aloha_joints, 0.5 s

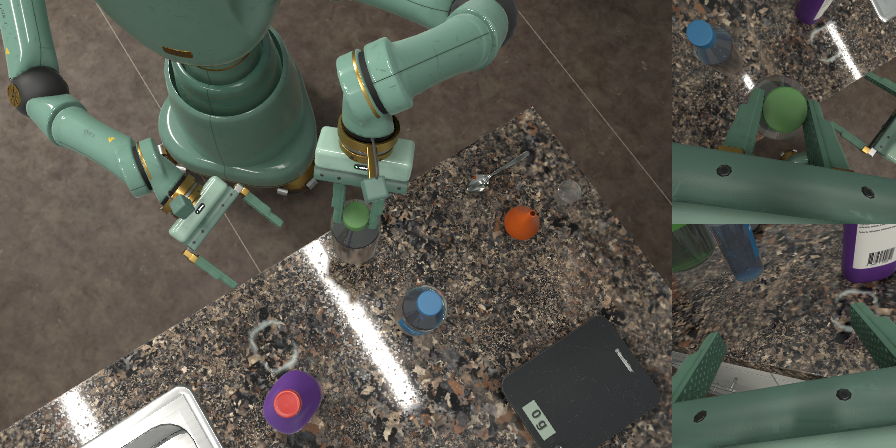R joints 66 -10 -59 79 -151 53 -12, 530 266 107, 35 86 -38, 93 -38 0, 110. L joints 137 71 -88 101 -131 126 -13, 488 418 308, 46 4 -88, 4 -100 -2, 35. Torso joints 279. Camera 702 436 1125, -23 -5 -97, -22 98 0
[2.387, 1.237, -1.536, 1.755, -2.290, 2.197, -0.224, 0.32, 1.151, -0.179, -1.028, 1.372, -2.632, 0.922, -0.203, 1.00, 0.279]

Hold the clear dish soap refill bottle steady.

[2.123, 1.065, -1.484, 1.826, -2.282, 1.946, 0.160, 0.23, 1.148, -0.179, -1.028, 1.379, -2.642, 0.924, -0.197, 1.00, 0.279]
